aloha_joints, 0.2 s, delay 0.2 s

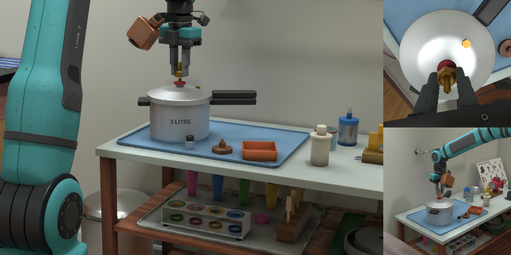R joints 8 15 102 0 62 -163, 765 -101 188, 0 0 -100, -43 -90 0, 25. Camera -851 -455 488, 95 19 -27, 20 -98 1
[0.142, 0.265, 1.782, -0.001, 1.090, -2.841, 0.22]

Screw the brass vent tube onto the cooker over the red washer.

[0.143, 0.268, 1.787, -0.001, 1.083, -2.840, 0.19]
